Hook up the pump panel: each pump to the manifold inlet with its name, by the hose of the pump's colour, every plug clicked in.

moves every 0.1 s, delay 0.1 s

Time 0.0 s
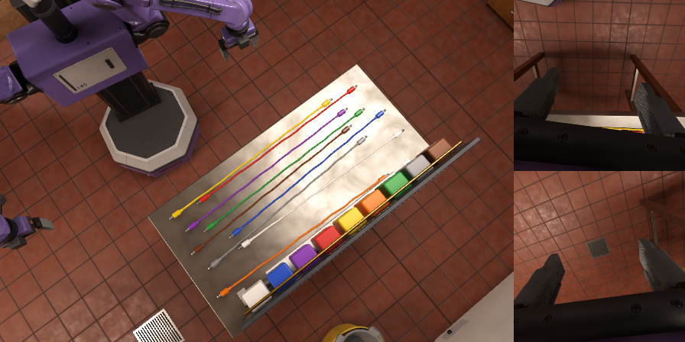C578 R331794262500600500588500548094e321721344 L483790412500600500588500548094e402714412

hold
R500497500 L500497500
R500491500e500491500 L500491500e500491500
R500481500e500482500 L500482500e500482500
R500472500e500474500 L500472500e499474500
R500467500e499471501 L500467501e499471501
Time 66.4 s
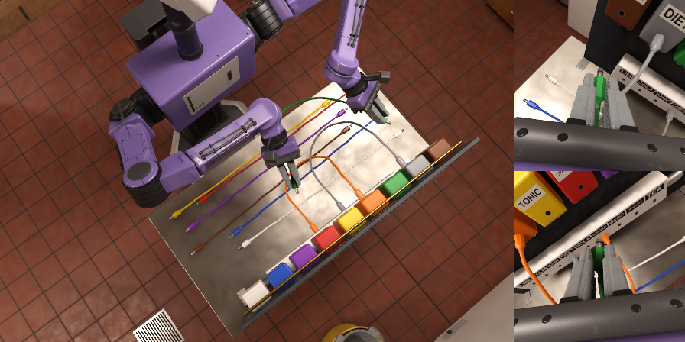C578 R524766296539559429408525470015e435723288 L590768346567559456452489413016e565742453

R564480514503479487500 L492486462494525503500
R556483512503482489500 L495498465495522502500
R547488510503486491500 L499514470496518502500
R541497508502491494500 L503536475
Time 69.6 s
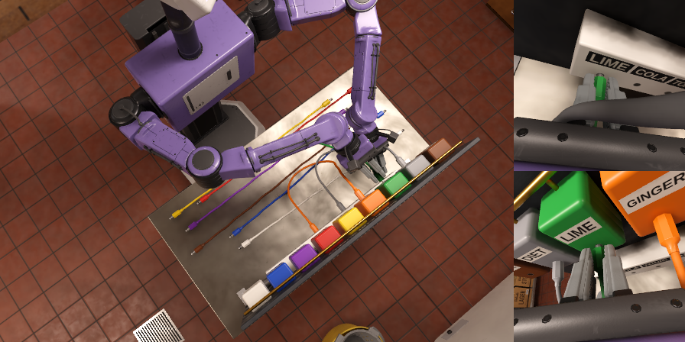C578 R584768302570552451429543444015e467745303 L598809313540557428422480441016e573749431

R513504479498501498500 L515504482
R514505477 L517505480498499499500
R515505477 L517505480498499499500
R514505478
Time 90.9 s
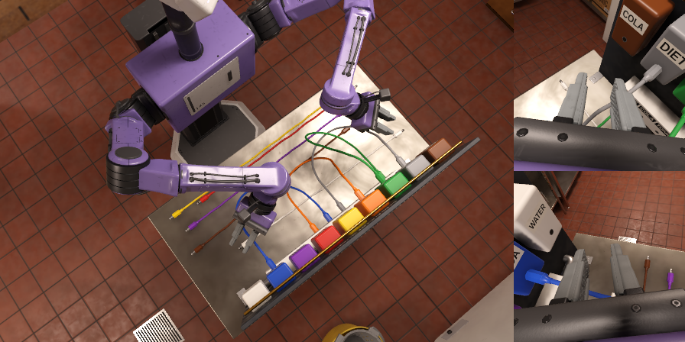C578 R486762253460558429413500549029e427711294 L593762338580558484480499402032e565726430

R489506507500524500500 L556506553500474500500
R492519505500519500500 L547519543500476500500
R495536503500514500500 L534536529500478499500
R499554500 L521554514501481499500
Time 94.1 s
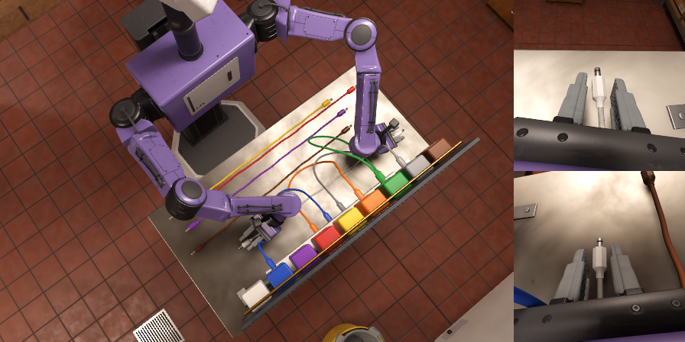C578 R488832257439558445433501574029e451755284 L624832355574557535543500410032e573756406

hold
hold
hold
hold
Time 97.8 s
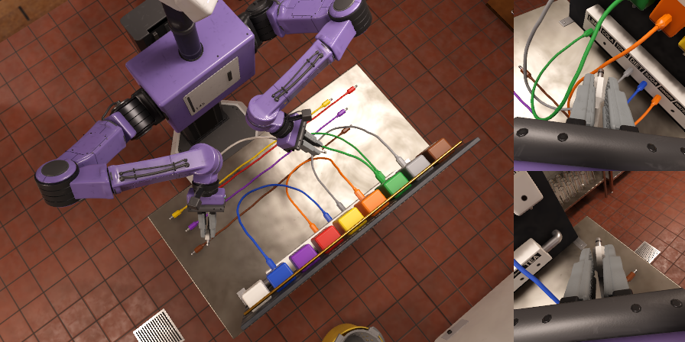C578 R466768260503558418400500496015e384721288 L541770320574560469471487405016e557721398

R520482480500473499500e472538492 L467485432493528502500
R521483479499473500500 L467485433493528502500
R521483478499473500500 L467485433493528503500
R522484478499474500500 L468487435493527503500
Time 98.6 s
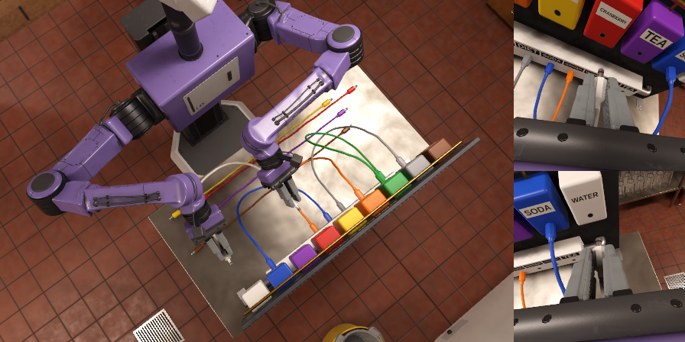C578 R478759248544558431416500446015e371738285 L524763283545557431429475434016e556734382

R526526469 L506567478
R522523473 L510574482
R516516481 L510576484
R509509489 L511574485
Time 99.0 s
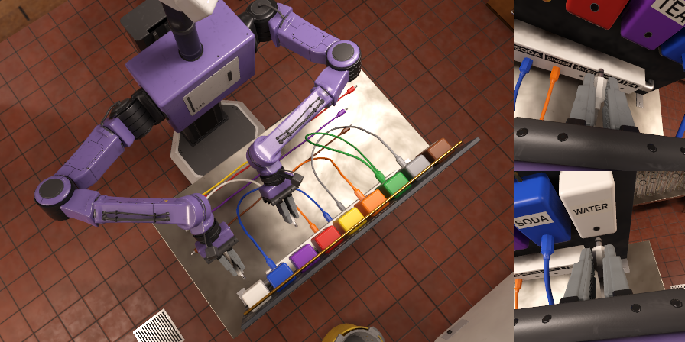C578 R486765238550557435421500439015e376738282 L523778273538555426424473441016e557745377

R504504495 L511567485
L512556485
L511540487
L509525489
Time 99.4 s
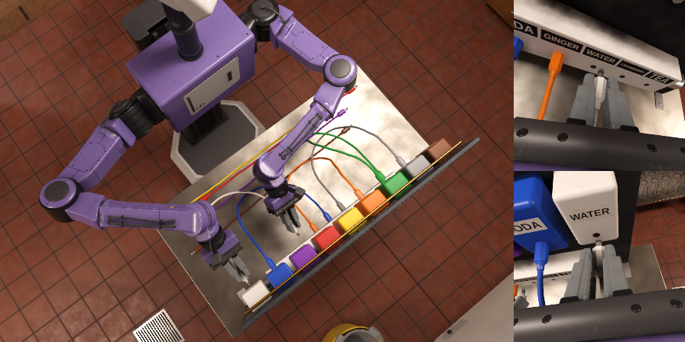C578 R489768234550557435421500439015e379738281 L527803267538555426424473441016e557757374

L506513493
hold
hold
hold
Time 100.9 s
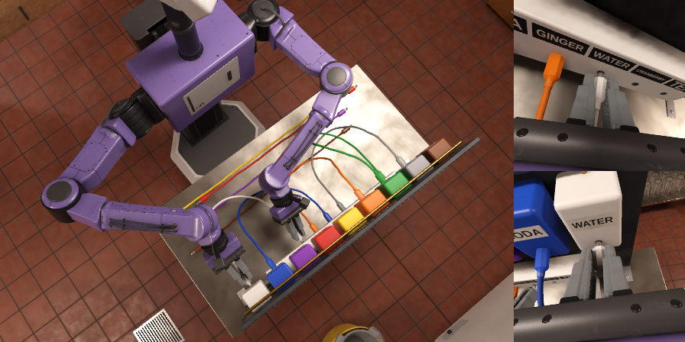C578 R491768232551558436422500437015e381737280 L531809262538555426424473441016e555762372

hold
hold
hold
R503501496 L504500496
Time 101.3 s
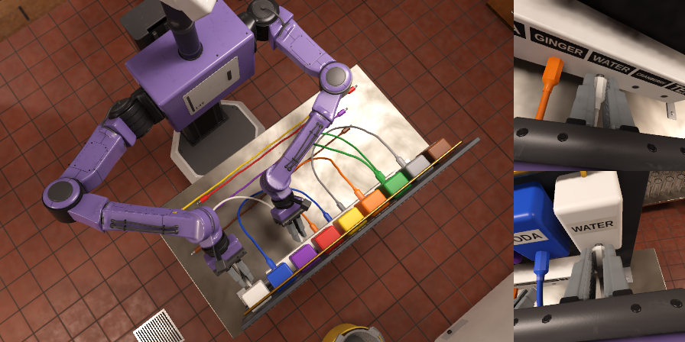C578 R492768231551558437422500437015e381737280 L532809261538556426424473441016e555762372

R507502491 L508501491
R511503485499500499500 L513503486499500499500
R514504481 L516504482498500499500
R515505479498500498500 L518505480
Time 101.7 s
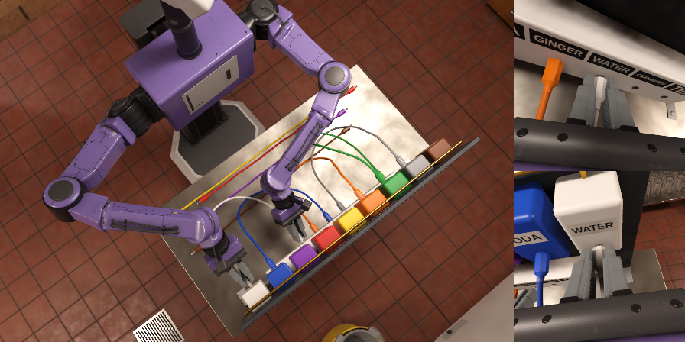C578 R492768231551558437422500437015e382737280 L532809261538556426424473441016e554762371

R514505481 L518505480
hold
hold
R513505483 L515505484498499499500
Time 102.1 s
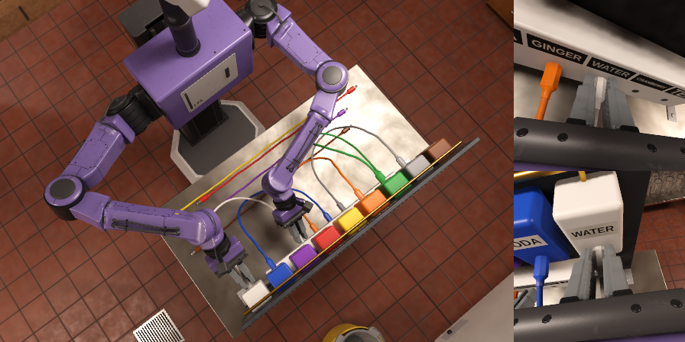C578 R493768230551558436422500438015e385736279 L533809260537556426424473441016e554763371

hold
hold
R505503494499499499500 L506502495499499499500
R498501503499499500500 L498500503
R496501505 L496500505
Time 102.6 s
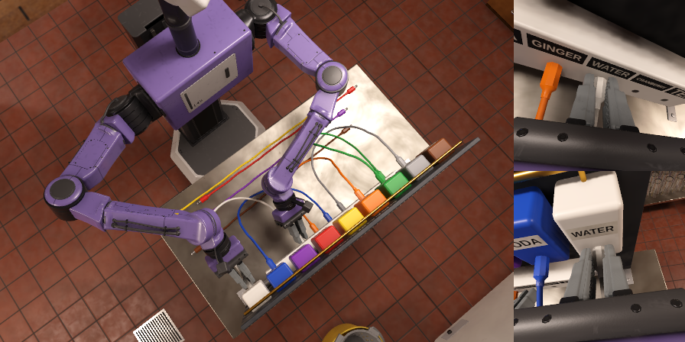C578 R493768230551558436422501438015e384736279 L533809260538556426424473441016e554763371

L496500505499500500500
L497500505500500500500
hold
hold
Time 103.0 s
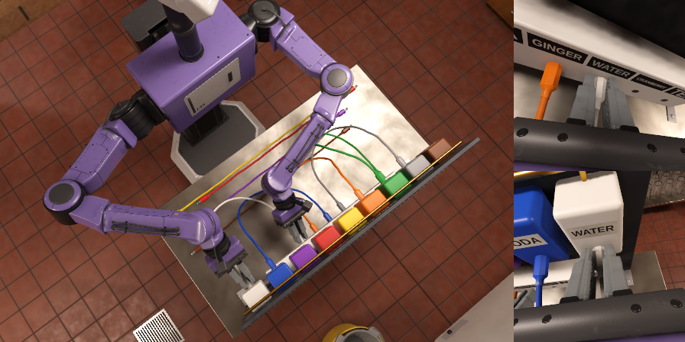C578 R493768230552557436422500437015e382737280 L533809260538555426424473441016e555762372

R497500504
hold
hold
R498498502500500500500 L499498502500500500500
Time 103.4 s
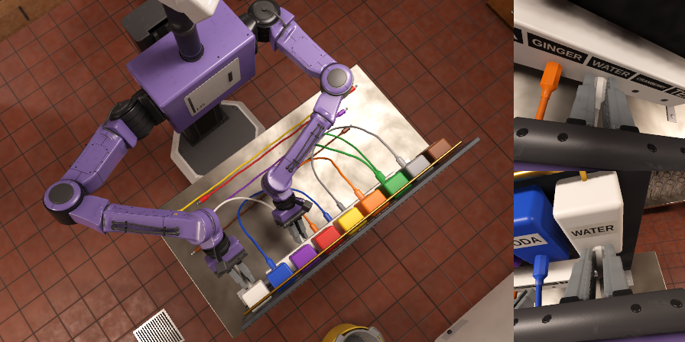C578 R493768230552556436423500437015e381737280 L533809260538555425424473441016e555762372

hold
R498498503
hold
R499499501 L499499501
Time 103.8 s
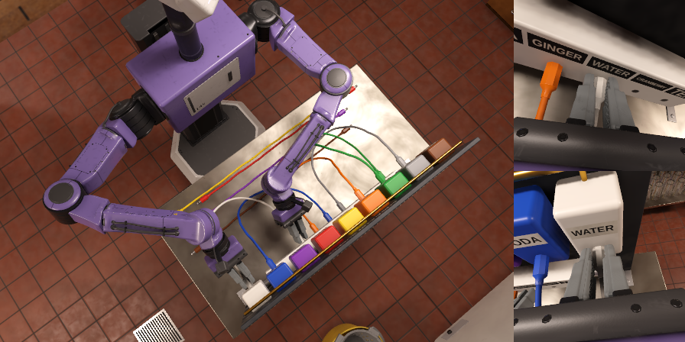C578 R493768230552556436423500437015e381737280 L533809260538555425424473441016e555762372

hold
hold
hold
R498499501500500500511 L499499501500500500511
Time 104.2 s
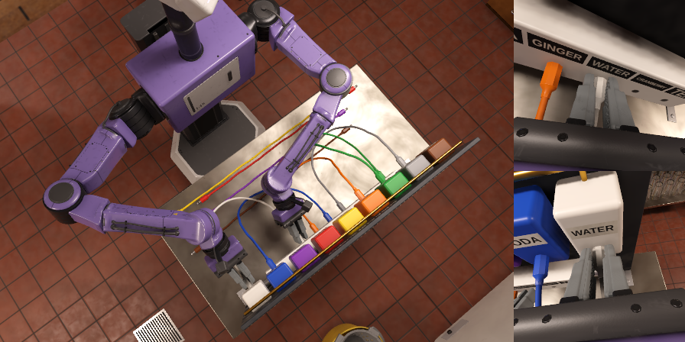C578 R493768230552556436423500437015e381737280 L533809260538555425424473441016e555762372

hold
R499499501
R497496505 L498497504
R494491511501501501500 L494492509501500500500
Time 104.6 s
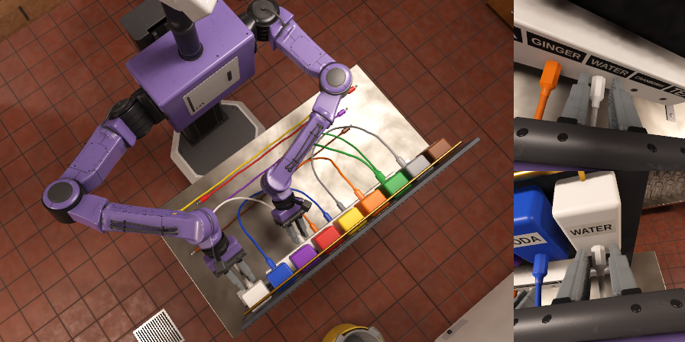C578 R492768230552556436423500437026e381737280 L533809260538555425424473441027e555762371

R488485517501502501500 L489480515
R483481521501505500500 L486464520
R480484521500509500500 L484449521
R479493518500514500500 L484438521
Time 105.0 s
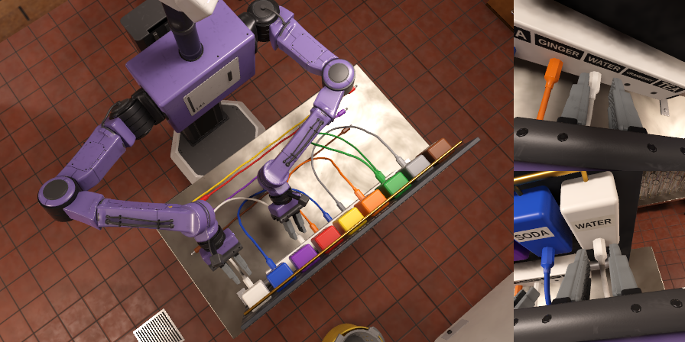C578 R489763235550557435421500439026e378737281 L530802265538555426424473441027e556758373

R480502515500517500500 L485431520
R480508514500519500500 L486428519
R480510514500520500500 L486428520500499500500
R480510514500521500500 L488429521500498500500
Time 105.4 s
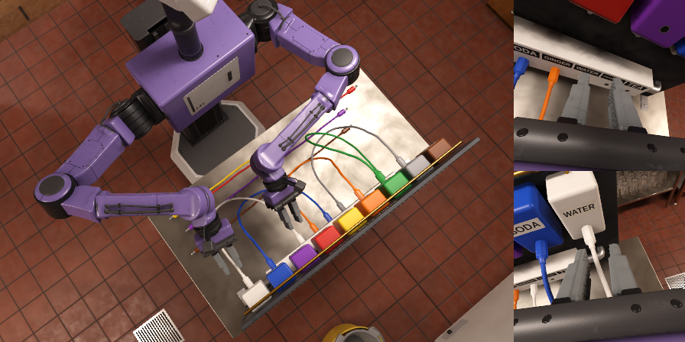C578 R483763239540557428413500451026e377735283 L526784270538555426424473441027e557747376

R480510514500521500500 L495443527501494500500
R480510514500521501500 L506462535502489500500
R480510514500520501500 L518484544504483500500
R480510514500520501500 L527500551505478500500
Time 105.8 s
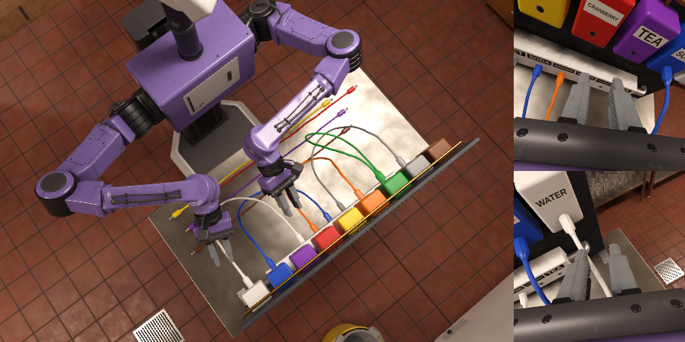C578 R477766244524557421404501471026e380730283 L523766278542556428427473437027e556735381

R480510515500521500500 L532509555505475499500
R479510516500521500500 L534513557505474499500
R479510515500521500500 L535515558505473499500
R479510516500520500500 L535515559506472499500
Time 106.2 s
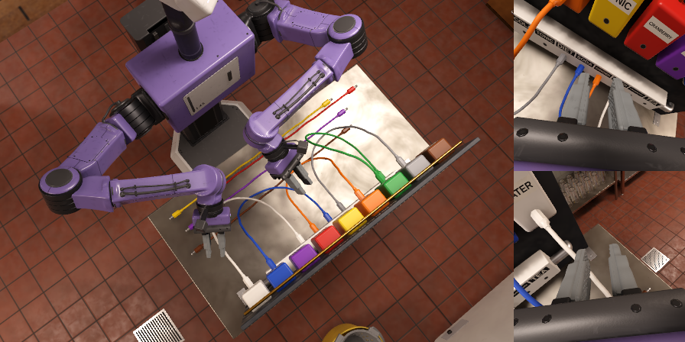C578 R470770249504557418400500496026e385725285 L533767296559559444446477419027e557729387

R480510516500520500500 L535515559506472499500
R480511516500520501500 L534515559506472500500
R480511516500521501500 L533515560506473500500
R480511517501521501500 L533515560506473500500
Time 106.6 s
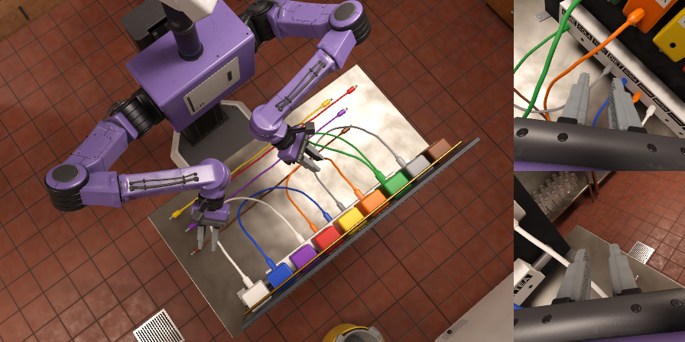C578 R463773253486557419401500517026e390721286 L543771314572561467471483406027e557724394

R480510517500521500500 L533515560506472499500
R480510517500521500500 L533514560506472499500
R479510517500520500500 L532514560505472499500
R479510517500520500500 L531514560505473499500
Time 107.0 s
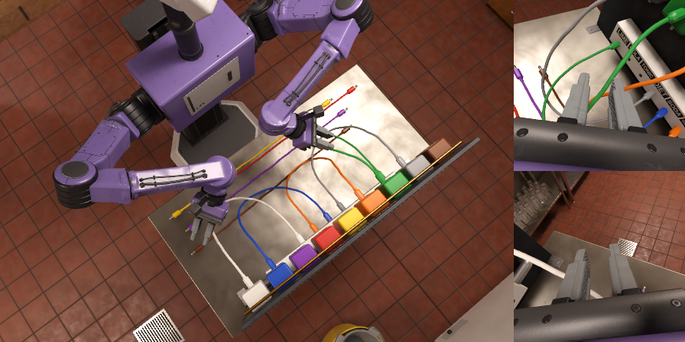C578 R457776259469557424408500538026e396717287 L553775332578562492499488401027e559721401

R480510518500520500500 L530514560505473499500
R480510518500521500500 L530514560506473499500
R481510518501521500500 L530514560506472499500
R481510518501521500500 L529514560506472499500
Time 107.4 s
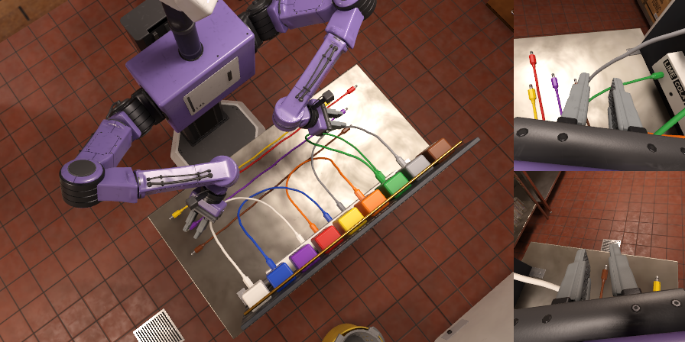C578 R451780264453557433418501557026e400716287 L563780350577561517527493404027e560720409

R481512518500520500500 L528515558506473499500e501497524
R482514518500519500500 L526518556505474499500e502499523
R485525515500516501500e512507493 L521528546504479499500
R489540510500512501500e516517485 L515542533503484500500
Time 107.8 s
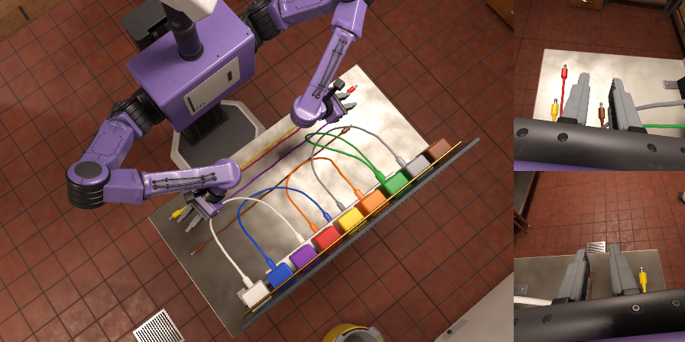C578 R446783269442558443430501572026e403716287 L570784366571559539550498413027e561720417

R494556506e520529478 L508557518
R497568502e522540473 L503568508502495500500
R499574501e522547472 L500574501
R499577501e523552474 L497576499
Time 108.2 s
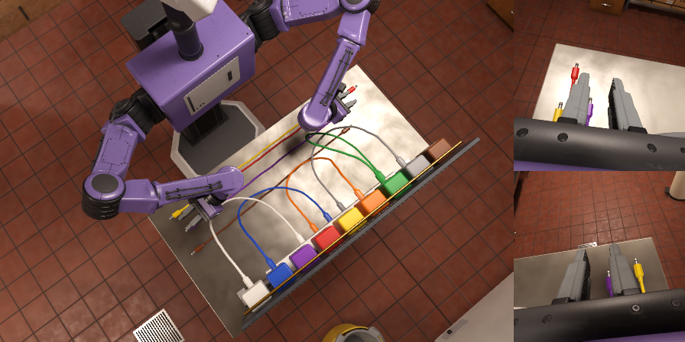C578 R443800271435557449438500579026e409723281 L574801374565557550561500421027e566727416

R499570501501500499500e520548480 L497568499
R499559501 L497555500
R500541501 L498537500
R500523501
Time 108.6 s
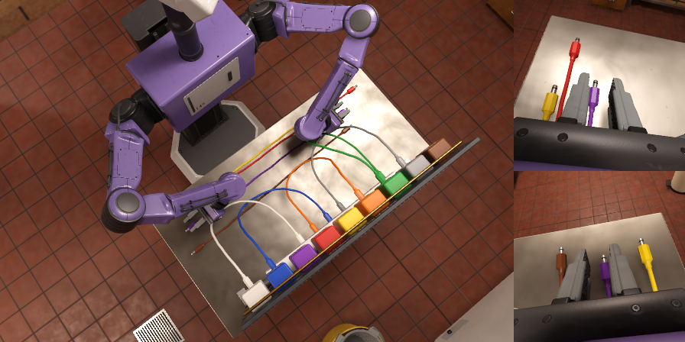C578 R443821271435557450438500579026e416738274 L573822374565557551562500421027e570741407

L499509500
hold
hold
hold
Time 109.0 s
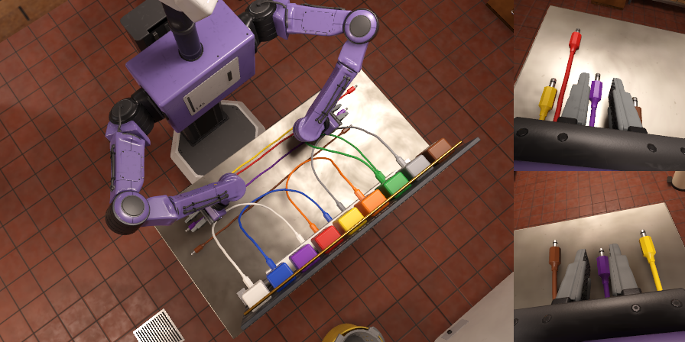C578 R443825272436557450438500579026e417742273 L573825374565557551562500421027e571745405

R500501500 L501501501
R500507500 L502506502
R499512500 L504511504
R499516500 L504515504
R499517500 L503516503
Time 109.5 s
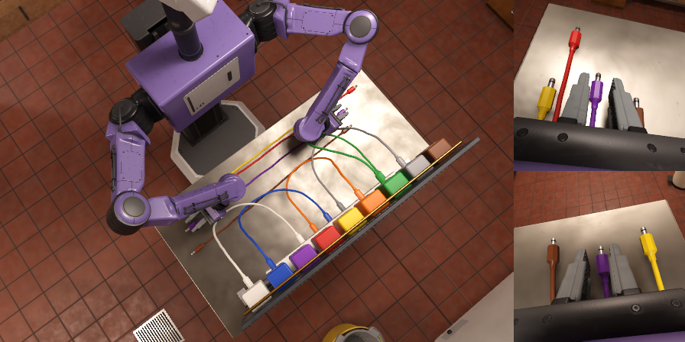C578 R443827271436558450438500579026e418743273 L574827374565557551562500421027e571746406

R500514500 L502514502
R500511501 L501511501
hold
R500504500 L500504500
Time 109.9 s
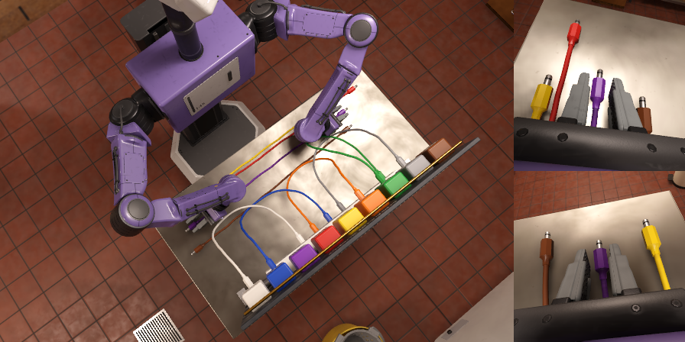C578 R443831271435557450438500579026e419747272 L574831375564557551562500421027e572749406

hold
hold
R500500500
R500500500500500500474 L500499500500500500474
hold
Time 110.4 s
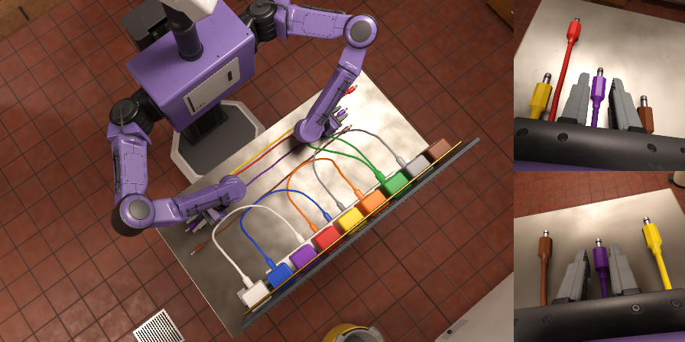C578 R443832271436558450438500579026e419747272 L574832375565557551562500421027e572750405

hold
hold
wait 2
R498491503 L498491503
R495480507 L495481506
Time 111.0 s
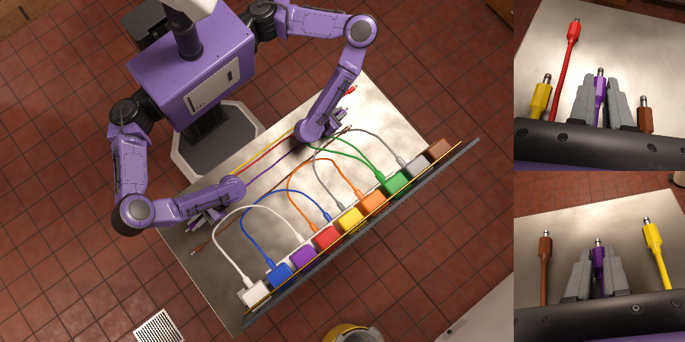C578 R443832271436557450438500579015e419747272 L574832375565557551562500421016e572750405

R491465513500499500500 L488466510500501500500
R488453516500498500500 L481454511500503500500
R492444513499495500500 L476444502500507500500
R497439507499492500500 L474438489500511500500
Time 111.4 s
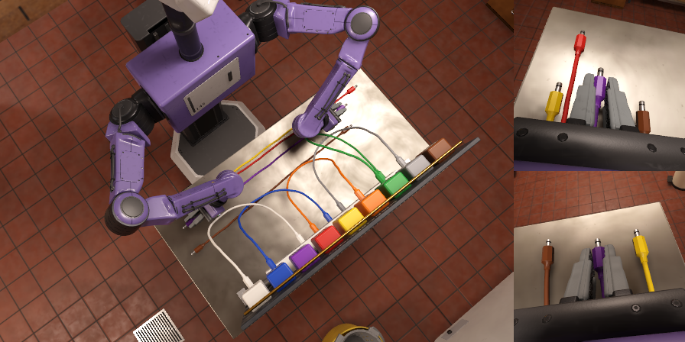C578 R441824274436558449437500578015e416741273 L572824377565558549560500420016e571744409

R504436500500490501500 L473435477500515499500
R507435496500489501500 L473434470501517499500
R509434495500488501500 L472433467501517499500
R510434495499488500500 L472434466500517500500
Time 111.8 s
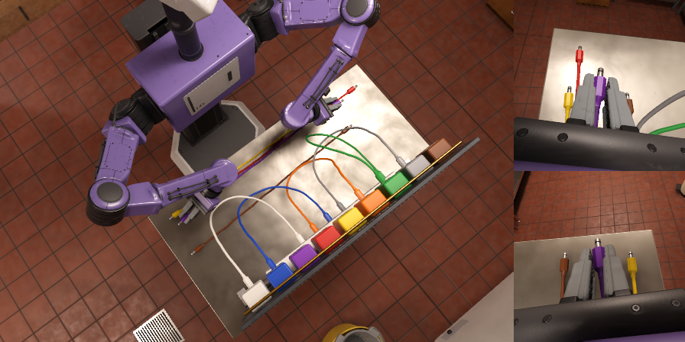C578 R441805275442558443430500572015e409727279 L564804372571558540549500413016e566730409

R511437495499487500500 L472437465499518500500
R515442493499485499500 L474442463498519501500
R521454491500482499500 L478454458497521501500
R528467489500478498500 L481466453495522502500
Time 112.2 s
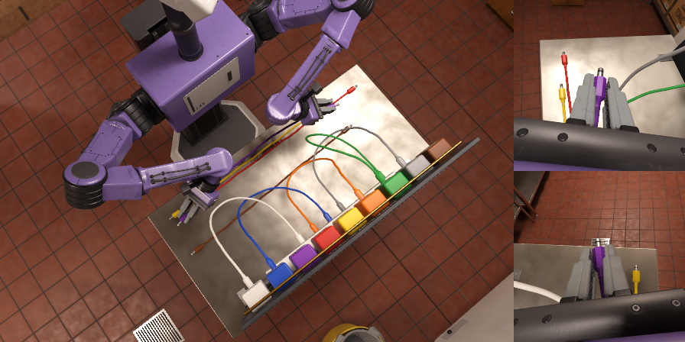C578 R444787274449558436422500563015e400716288 L556787363577558527534499406016e558718409

R533478488500476497500 L484476448492523502500
R537483487500474496500 L486482446491524503500
R539486487500473495500 L486484445490525503500
R539486488500472495500 L485484446490525503500
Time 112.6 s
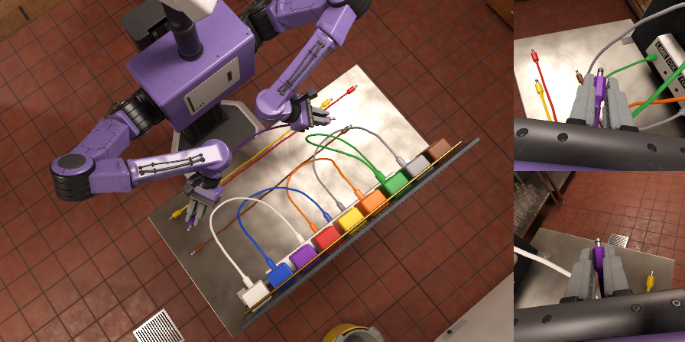C578 R452777271466559427410502544015e395714290 L550776348580560506511495401016e556716407

R538487489499473495500 L485484446490525503500
R539486489499473495500 L484484445490525503500
R539487489500473495500 L484484445490525503500
R539486489500472495500 L484485445490525504500
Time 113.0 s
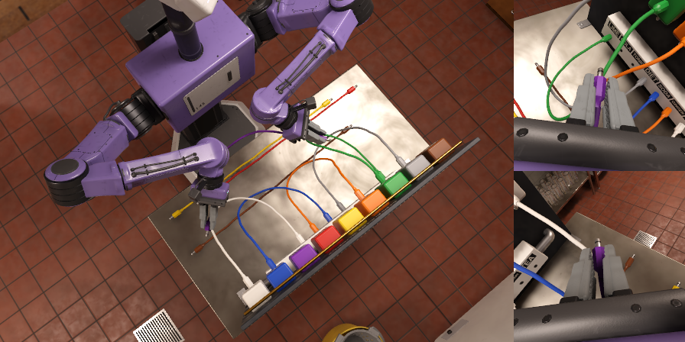C578 R464772267491560420402507516015e391718288 L545771332576562479486485402016e558719404

R539486490500472495500 L484484446490525504500
R538487491500472495500 L483484446490525504500
R538486492500473495500 L483484446489525503500
R538487492500473495500 L483484447489525503500
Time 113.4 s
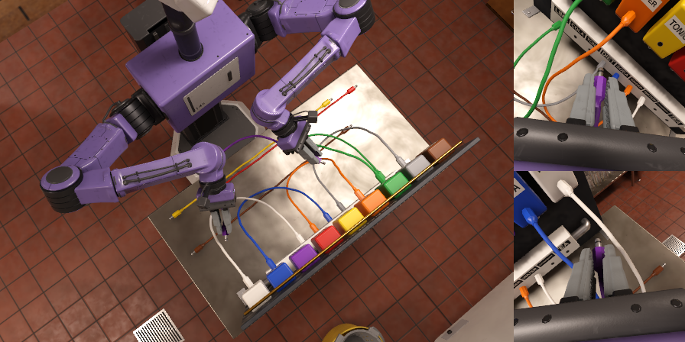C578 R478768264520560422402512483015e386724285 L540765313563561452459473413016e561725401

R538486492500473494500 L483484447490525503500
R538488492500473495500 L483484448490525504500
R535496492500475495500 L483485453491523503500
R531508491500479496500 L485488459492519503500
